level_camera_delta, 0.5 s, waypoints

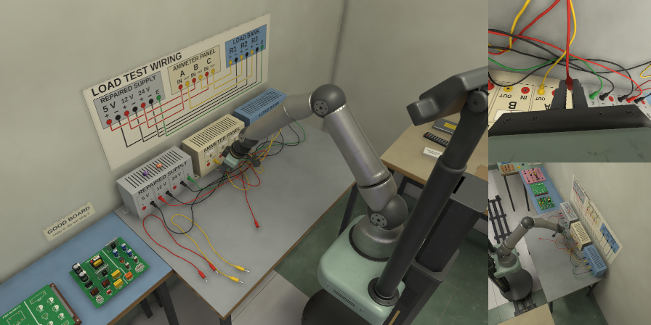R -94 981 1036, -47 87 16, -33 -1 -94, 11. Base. Camera 1868, -1 67 74, 100 1 0

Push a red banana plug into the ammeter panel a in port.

R462527542501547500490 B500500500
